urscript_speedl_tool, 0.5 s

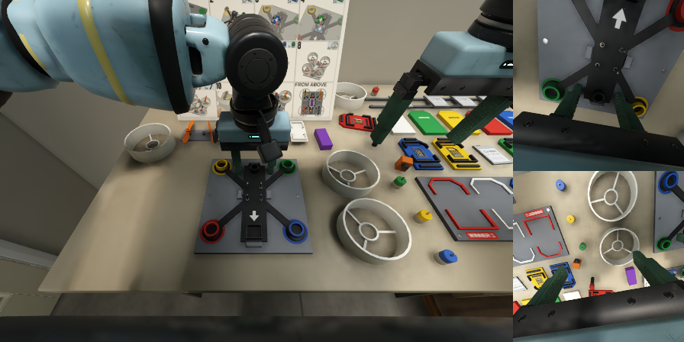R 243 183 213, -1 100 0, -100 -1 -1, 110. L -4 297 241, 0 100 0, -100 0 -1, 55. Base. Head 0 52. Camera 317, 0 79 62, 100 0 0

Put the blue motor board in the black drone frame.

speedl(in_tool([-0.066, 0.086, 0.026, 0.00, 0.00, 0.00]), a=5) # right
rq_move(46) # right
speedl(in_tool([-0.010, 0.032, -0.083, 0.00, 0.00, 0.05]), a=5) # left
rq_move(128) # left
set_base([0.000, 0.000, 0.000])
set_head([0.00, 0.00])
